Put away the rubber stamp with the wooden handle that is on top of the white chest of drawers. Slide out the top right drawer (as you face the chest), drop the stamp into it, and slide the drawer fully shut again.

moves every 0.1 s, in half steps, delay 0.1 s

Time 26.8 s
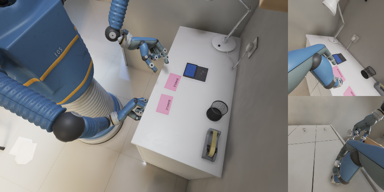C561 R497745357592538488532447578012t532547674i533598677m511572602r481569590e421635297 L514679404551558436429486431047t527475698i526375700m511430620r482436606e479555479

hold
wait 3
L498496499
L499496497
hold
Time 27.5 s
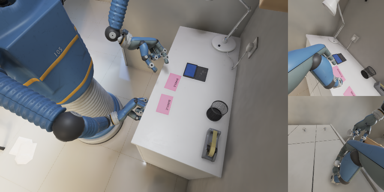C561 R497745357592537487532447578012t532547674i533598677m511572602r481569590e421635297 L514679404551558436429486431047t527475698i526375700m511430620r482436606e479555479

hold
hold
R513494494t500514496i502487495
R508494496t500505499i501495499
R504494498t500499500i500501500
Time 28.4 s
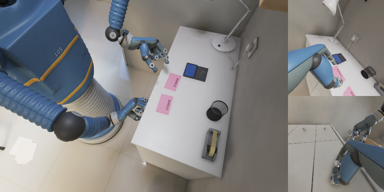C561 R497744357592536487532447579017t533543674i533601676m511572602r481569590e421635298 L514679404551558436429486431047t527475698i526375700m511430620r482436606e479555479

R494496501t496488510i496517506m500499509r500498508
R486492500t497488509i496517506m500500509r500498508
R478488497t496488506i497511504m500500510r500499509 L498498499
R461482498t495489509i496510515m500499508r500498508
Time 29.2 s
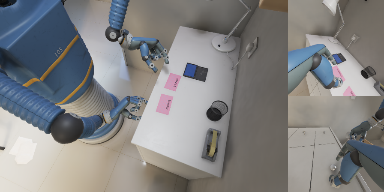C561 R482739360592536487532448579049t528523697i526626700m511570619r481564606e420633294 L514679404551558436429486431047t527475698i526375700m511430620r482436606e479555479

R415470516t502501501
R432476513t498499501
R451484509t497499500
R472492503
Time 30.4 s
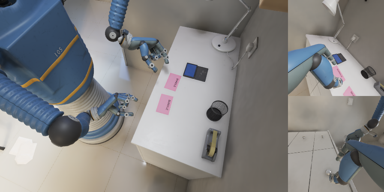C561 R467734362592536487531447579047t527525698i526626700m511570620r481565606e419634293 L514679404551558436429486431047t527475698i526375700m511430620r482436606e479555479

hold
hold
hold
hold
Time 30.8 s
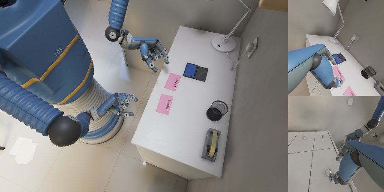C561 R467734362592536487531447579047t527525698i526626700m511570620r481565606e419634293 L514679404551558436429486431047t527475698i526375700m511430620r482436606e479555479

done
